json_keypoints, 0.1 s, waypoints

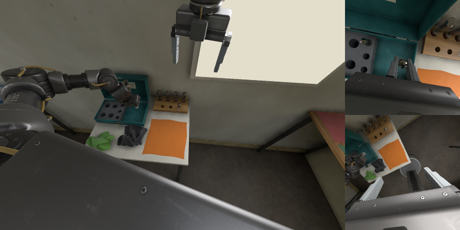R 451 75 533, 0 0 -100, 0 -100 0, 110. L 527 426 126, 41 9 -91, 21 -98 0, 21. Base. Head 20 55. Camera 118 25 741, 54 20 -82, 34 -94 0
{"right": {"points": [450.9, 74.7, 653.3, 450.8, 139.7, 533.3, 450.8, 9.7, 533.3]}, "left": {"points": [476.9, 415.2, 235.2, 530.9, 405.5, 126.5, 522.3, 445.6, 126.4]}, "base": [0.0, 0.0, 0.000], "head": [0.348, 0.959]}

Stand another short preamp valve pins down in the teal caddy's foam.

{"right": {"points": [451.1, 74.1, 654.2, 451.1, 139.0, 534.1, 451.1, 9.0, 534.2]}, "left": {"points": [443.4, 507.4, 226.5, 497.4, 500.6, 117.8, 487.8, 538.5, 117.7]}, "base": [0.2, 0.0, -0.001], "head": [0.350, 0.958]}
